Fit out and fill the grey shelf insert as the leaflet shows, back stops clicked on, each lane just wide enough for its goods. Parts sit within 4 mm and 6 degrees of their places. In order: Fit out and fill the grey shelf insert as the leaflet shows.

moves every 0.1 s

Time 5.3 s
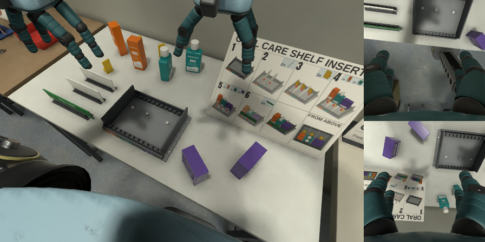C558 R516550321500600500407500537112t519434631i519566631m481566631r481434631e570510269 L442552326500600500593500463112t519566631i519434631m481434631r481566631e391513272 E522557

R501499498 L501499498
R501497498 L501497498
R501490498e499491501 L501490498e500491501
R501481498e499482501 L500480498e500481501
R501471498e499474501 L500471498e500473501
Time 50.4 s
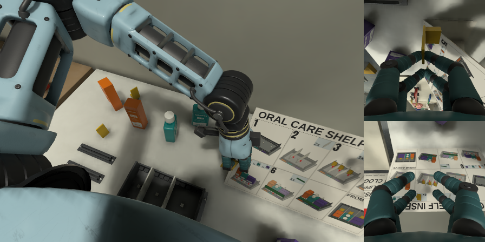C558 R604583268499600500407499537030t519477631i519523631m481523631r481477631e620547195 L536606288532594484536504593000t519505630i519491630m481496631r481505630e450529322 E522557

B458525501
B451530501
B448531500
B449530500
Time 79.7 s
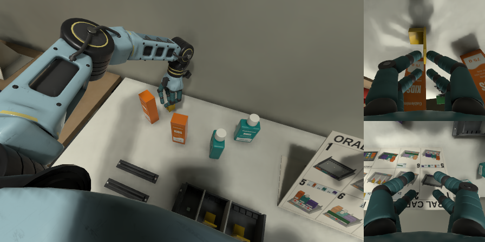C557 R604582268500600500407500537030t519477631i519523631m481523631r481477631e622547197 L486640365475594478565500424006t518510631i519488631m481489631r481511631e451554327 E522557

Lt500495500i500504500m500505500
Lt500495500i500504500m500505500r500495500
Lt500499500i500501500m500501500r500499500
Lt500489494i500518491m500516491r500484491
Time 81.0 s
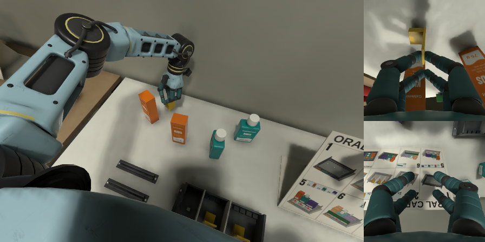C558 R604582268500600500407500537030t519477631i519523631m481523631r481477631e622547196 L486635364475594479565500424000t518505630i519491630m481495629r481505629e450551327 E522557

L523452473500512500500
L532453464500516500500
L538456457500518500500
L542458454500519500500e516472495
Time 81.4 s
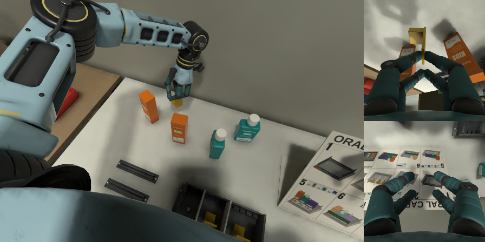C557 R604582268500600500407500537030t519477631i519523631m481523631r481477631e623547197 L495620355472595484552501415000t518505630i519491630m481495629r481505629e449541327 E522557

L543459453500520500500e522473494
L542459453500520500500
L542460452500521500500i500540467
L542461451500521500500
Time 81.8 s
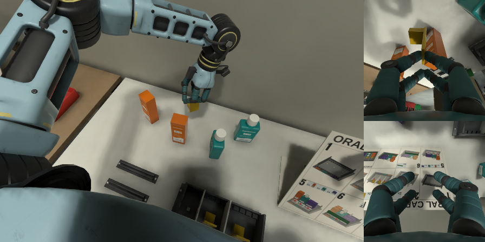C557 R604582268500600500407500537030t519477631i519523631m481523631r481477631e622547197 L507609342470595490535501406000t518505630i519491630m481495629r481505629e455533325 E522557

L542464449500522500500
L541467447500522500500
L539474444500523500500
L536482440500523500500e536488483
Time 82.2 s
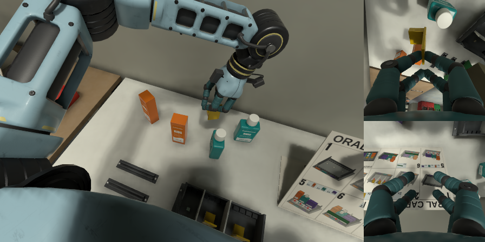C557 R604582269500600500407500537030t519477631i519523631m481523631r481477631e622547197 L521598326468595499511502401000t518505630i519491630m481495629r481505629e465527321 E522557

L530496436500523500500e536493483
L524510434500522500500e535499484
L517524435500521499500e533505486
L512533439499519499500
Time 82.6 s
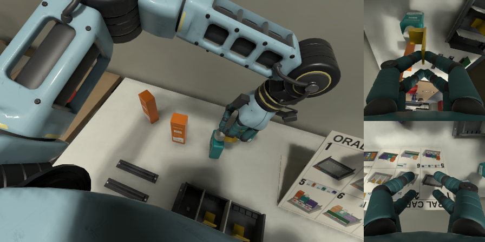C557 R604582269500600500407500537030t519477631i519523631m481523631r481477631e622547197 L532598304468594509483503402000t518505630i519491630m481495629r481505629e477526316 E522557

L507537446499517499500
L504537456499513499500
L502532471499509499500
L500526484
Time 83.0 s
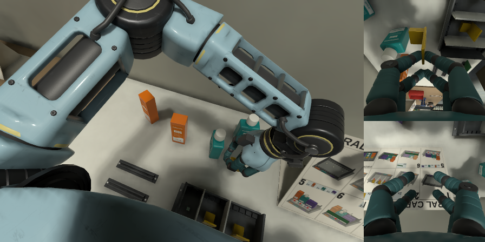C557 R604582269500600500407500537030t519477631i519523631m481523631r481477631e622547197 L534610289470595513467503406000t518505630i519491630m481495629r481505629e485530312 E522557

L499516494
hold
hold
hold
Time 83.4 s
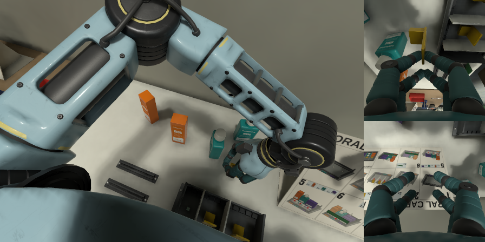C557 R604582269500600500407500537030t519477631i519523631m481523631r481477631e622547197 L534614288471595513465502406000t518505630i519491630m481495629r481505629e487532312 E522557

hold
Lt500475484i500540466 B497502500
B488507500
B475515499
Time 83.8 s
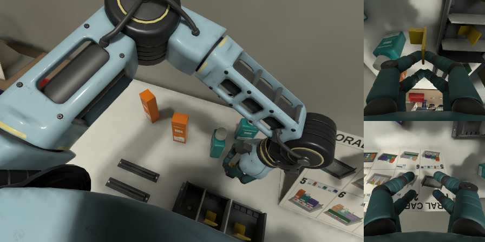C558 R603583268499600500407500537030t519477631i519523631m481523631r481477631e621547197 L533614287471595513465502406000t518505630i519491630m481495629r481505629e486532311 E522557

B462523499
L493497495501500499500 B454528499
B450531499
B450531499
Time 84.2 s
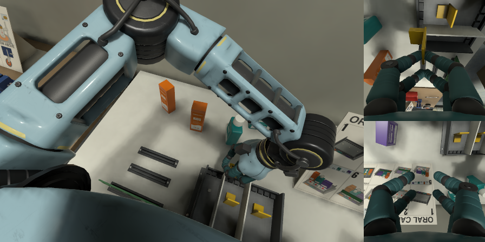C557 R604582269500600500407500537030t519477631i519523631m481523631r481477631e625547199 L534613288472595514465503406000t518505630i519491630m481495629r481505629e489532315 E522557

B454528499
B462522499
B474516499
B487508500
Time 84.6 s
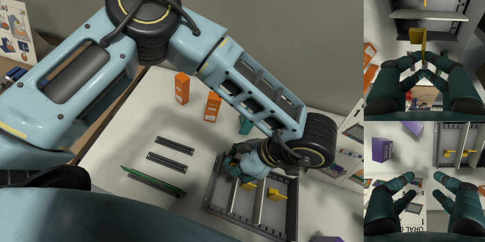C557 R605582269500600500407500537030t519477631i519523631m481523631r481477631e624547199 L535614288472595514465503406000t518505630i519491630m481495629r481505629e489533314 E522557

hold
hold
hold
hold
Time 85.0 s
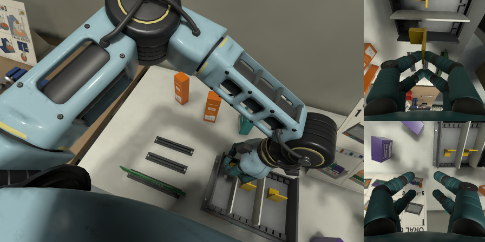C558 R604583269500600500407500537030t519477631i519523631m481523631r481477631e621547197 L534614288471595513465502406000t518505630i519491630m481495629r481505629e486532311 E522557

hold
hold
hold
hold
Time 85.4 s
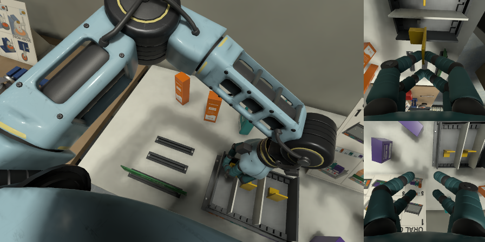C557 R604582269500600500407500537030t519477631i519523631m481523631r481477631e623547197 L534614288471595513465503406000t518505630i519491630m481495629r481505629e487532312 E522557

L499506500
L498512500t500476484i500540465
L497523500
L497532500500499500500
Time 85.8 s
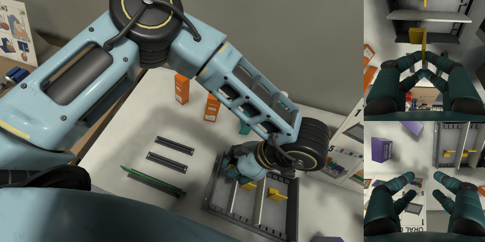C557 R604582269500600500407500537030t519477631i519523631m481523631r481477631e622547197 L534618288471595513465503406000t518505630i519492630m481495629r481505629e487534312 E522557

L497536500
L498535501
L498528500
L498521500
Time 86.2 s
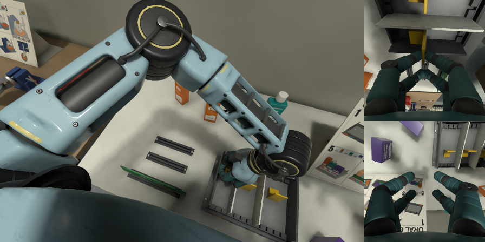C557 R604582269500600500407500537030t519477631i519523631m481523631r481477631e622547197 L534629288470595513466502406000t518505630i519492630m481495629r481505629e489540311 E522557

hold
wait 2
L499500499
hold
hold
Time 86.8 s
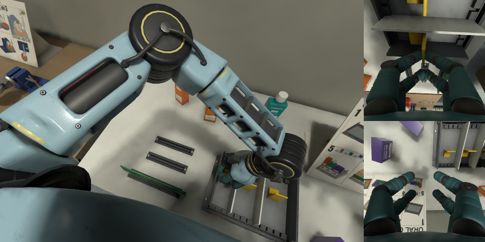C557 R604582269500600500407500537030t519477631i519523631m481523631r481477631e622547197 L534631288471595513466502406000t518505630i519492630m481495629r481505629e490542311 E522557

L499504500501500500500
L498508501501501500500
L498511501
L498511501e502512500
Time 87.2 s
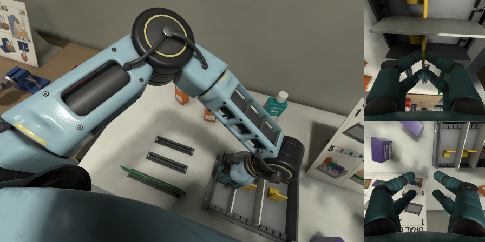C557 R604582269500600500407500537030t519477631i519523631m481523631r481477631e622547197 L534634289471595514465503406000t518505630i519492630m481495629r481505629e491543311 E522557

L498511500e501515501
L498510500e499514502
L498510499e500513501
L498510499e501511500
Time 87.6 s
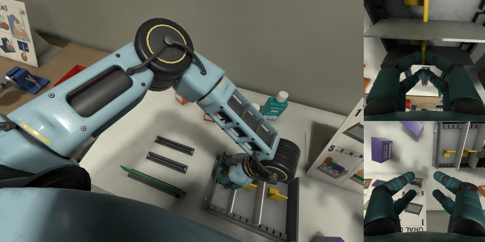C557 R604582269500600500407500537030t519477631i519523631m481523631r481477631e622547197 L533637289471595514465503406000t518505630i519492630m481495629r481505629e490547312 E522557

L499510499e501511500
L499510500e500512500
L499510501e500511500
Lt501473482i500538470e500509500
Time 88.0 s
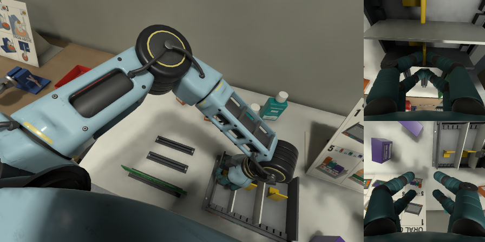C557 R604582269500600500407500537030t519477631i519523631m481523631r481477631e623547198 L534638289472595514465503406000t518506629i519493629m481495629r481505629e491549313 E522557

hold
hold
L499505501
L499501501e500507500
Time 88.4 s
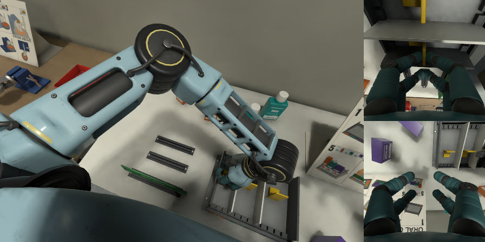C557 R605582269500600500407500537030t519477631i519523631m481523631r481477631e623547198 L534638289472595514465503406000t518506629i519493629m481495629r481505629e490549313 E522557

L499498501e499505501
L499496501e499502501
hold
L498497500
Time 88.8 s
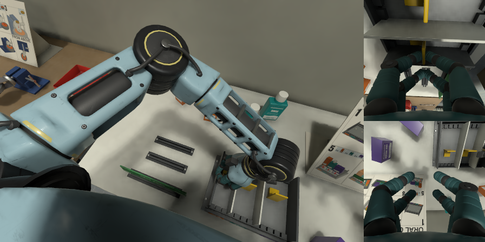C557 R604582269500600500407500537030t519477631i519523631m481523631r481477631e622547197 L533637289471595514465503406000t519506629i519492630m481495629r481505629e489550313 E522557

hold
L499498499501501500500
L499499499
hold
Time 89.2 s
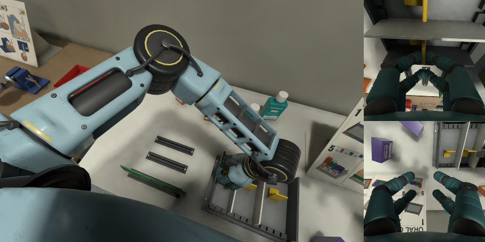C557 R604582269500600500407500537030t519477631i519523631m481523631r481477631e622547197 L533636289471594515465504407000t519506629i519492630m481495629r481505629e489550313 E522557

L499497500500500500500
L498491500
L498486500
L499484499
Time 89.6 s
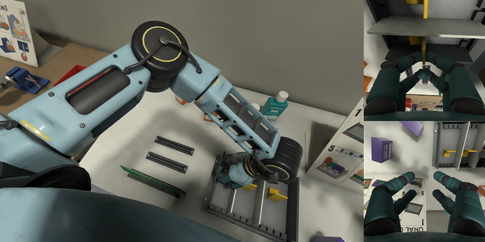C557 R604582269500600500407500537030t519477631i519523631m481523631r481477631e622547197 L533634289471595515465503407000t519506629i519492630m481495629r481505629e489548313 E522557

L499486499
hold
hold
hold
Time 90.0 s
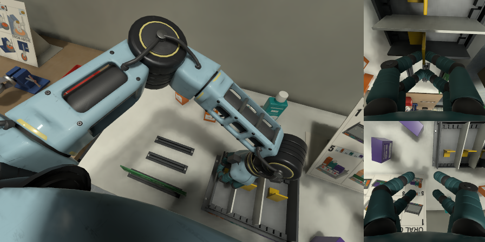C557 R604582269500600500407500537030t519477631i519523631m481523631r481477631e622547197 L533631289471594515465503407000t519506629i519492630m481495629r481505629e488547313 E522557

hold
L498504500499500500500
L498508500498501501500
L499511501
L499512500498501501500
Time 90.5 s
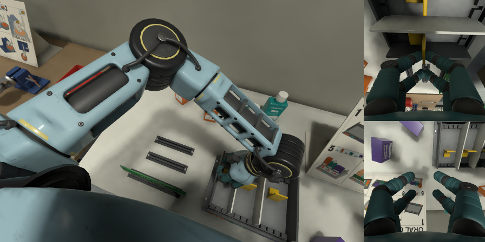C557 R604582269500600500407500537030t519477631i519523631m481523631r481477631e622547197 L533633289470594513464502407000t519506629i519492630m481495629r481505629e488548313 E522557

L499511500499501500500
L498511499i501539468
L498510500
L499511499
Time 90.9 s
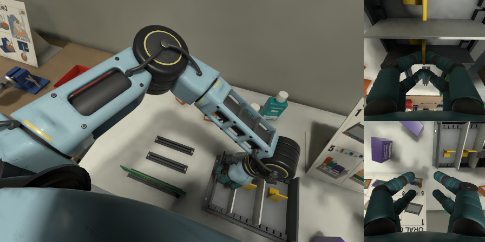C557 R604582269500600500407500537030t519477631i519523631m481523631r481477631e622547197 L533637289470594513463501407000t519506629i519492630m481495629r481505629e489550313 E522557

L499510499
L499511500
L499511501
L499510501i500538469
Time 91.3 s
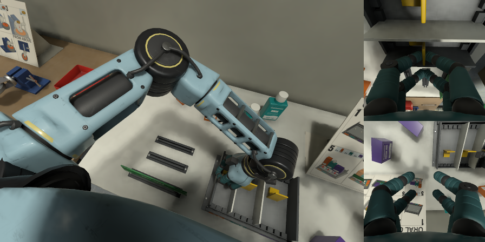C557 R604582269500600500407500537030t519477631i519523631m481523631r481477631e623547198 L534638289471595513463501407000t518506629i519492629m481495629r481505629e489551314 E522557

hold
hold
L499505501
L499502501
L499498501
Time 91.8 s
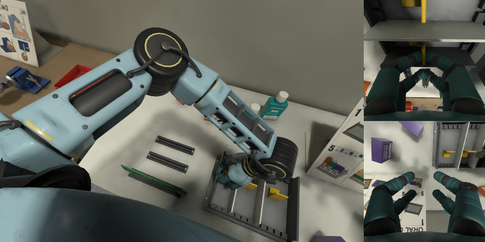C557 R605582269500600500407500537030t519477631i519523631m481523631r481477631e623547198 L534638289471595512463501407000t518506629i519492629m481495629r481505629e489551314 E522557

L499495500
hold
hold
hold
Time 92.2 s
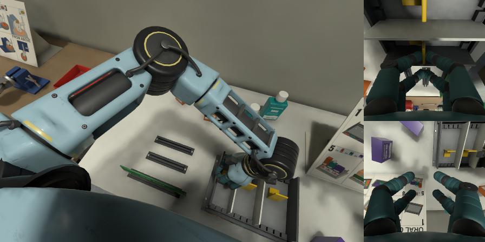C557 R604582269500600500407500537030t519477631i519523631m481523631r481477631e622547197 L533637289470595512463500407000t519506629i519492629m481495629r481505629e489551313 E522557

Lt500488494i500524485m500521486r500479486
Lt500518501i500493498m500490501r500510501
Lt500517500
L499497499t500516499m500489501r500511501
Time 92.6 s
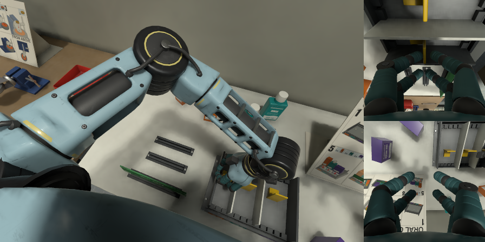C557 R604582269500600500407500537030t519477631i519523631m481523631r481477631e622547197 L533637289470594513463501407016t519520630i519488628m481489630r481511630e489550313 E522557

Lt500512500i500490500m500490501r500510501
Lt500502501i500492502m500493501r500507501
Lt500497502i500495503
Lt500494502
